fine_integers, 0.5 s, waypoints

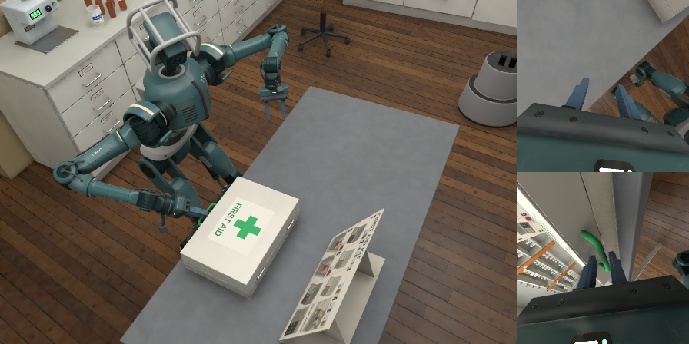R 341 -336 79, 66 50 -56, -64 1 -76, 22. L 387 152 184, 18 -26 -95, -82 -57 -1, 49. Base. Camera 1072 -1016 1343, -38 55 -74, 87 49 -8
34057,-33616,7920,-17118,13426,-3009,2225,38683,15197,18431,26248,-13842,4257,4896,0,0,0

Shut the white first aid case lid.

32112,-35651,10090,-17209,13640,-2801,3197,38686,15171,18418,26249,-13842,4259,4896,-1,10,0
